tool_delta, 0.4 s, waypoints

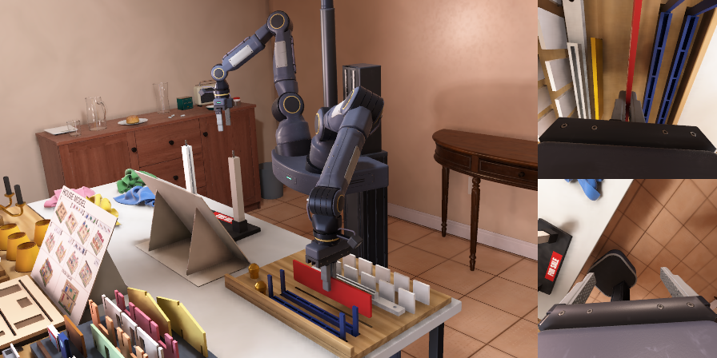R -219 439 2258, 0 100 0, 19 0 98, 110. L 107 663 1221, 0 100 0, -79 0 -62, 5. Base. Camera 737, -2 29 96, 100 7 0

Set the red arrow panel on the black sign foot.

R500500500500500500500 L363511416501500499495 B500500500
